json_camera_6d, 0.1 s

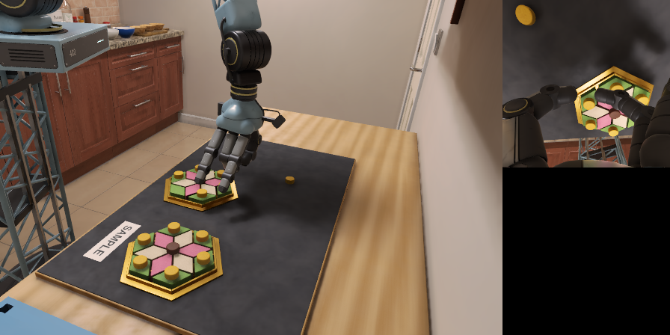R -28 -2 895, -6 89 45, -48 37 -79, 24, tips 0 -25 158, 30 123 158, 0 22 160, -30 125 156. Camera 478, 5 -89 -46
{"arm": {"position": [-0.028, -0.002, 0.895], "rotation": [0.873, 0.267, -0.408, -0.484, 0.371, -0.792], "gripper": 0.024, "thumb": [0.000, -0.025, 0.158], "index": [0.030, 0.123, 0.158], "middle": [0.000, 0.022, 0.160], "ring": [-0.030, 0.125, 0.156]}}

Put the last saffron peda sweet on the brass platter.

{"arm": {"position": [0.030, -0.003, 0.911], "rotation": [0.873, 0.262, -0.411, -0.484, 0.370, -0.793], "gripper": 0.024, "thumb": [0.000, -0.025, 0.158], "index": [0.030, 0.125, 0.157], "middle": [0.000, 0.022, 0.160], "ring": [-0.030, 0.125, 0.157]}}
